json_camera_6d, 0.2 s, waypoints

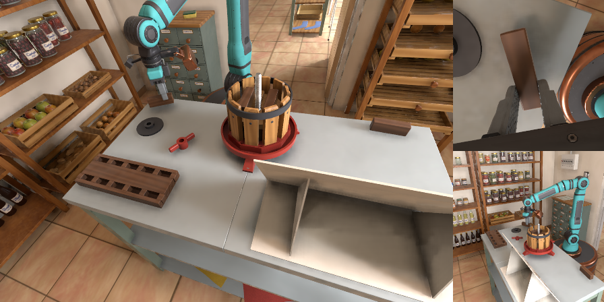R -239 -220 841, 10 67 74, -20 -71 67, 26. Camera 508, -10 -67 -74
{"arm": {"position": [-0.239, -0.220, 0.841], "rotation": [-0.975, 0.215, -0.056, -0.195, -0.713, 0.674], "gripper": 0.026}}

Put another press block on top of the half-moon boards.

{"arm": {"position": [-0.198, -0.246, 0.791], "rotation": [-0.985, 0.171, -0.014, -0.136, -0.725, 0.675], "gripper": 0.023}}
